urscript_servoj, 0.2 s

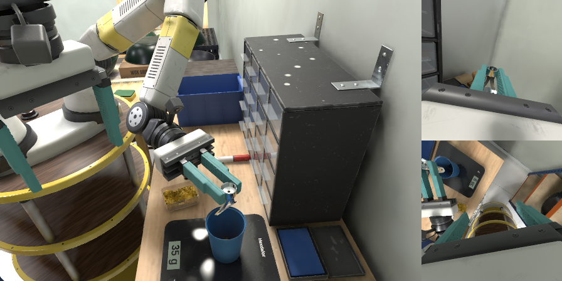R joints -13 17 -1 92 -9 73 15, 563 -94 1134, 0 0 -100, 0 -100 0, 110. L joints 32 50 45 133 -4 -75 -42, 703 63 1032, 99 -16 -6, -16 -99 0, 25. Camera 906 -183 1367, -56 59 -59, 75 66 -5
servoj([-0.2319, 0.2923, -0.0113, 1.6091, -0.1609, 1.2779, 0.2692]) # right
rq_move(0) # right
servoj([0.5551, 0.8700, 0.7918, 2.3210, -0.0620, -1.3100, -0.7265]) # left
rq_move(197) # left

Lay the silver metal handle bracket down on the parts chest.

servoj([0.6177, 0.7708, 0.8329, 2.3496, 0.0039, -1.1478, -0.7141]) # left
rq_move(254) # left
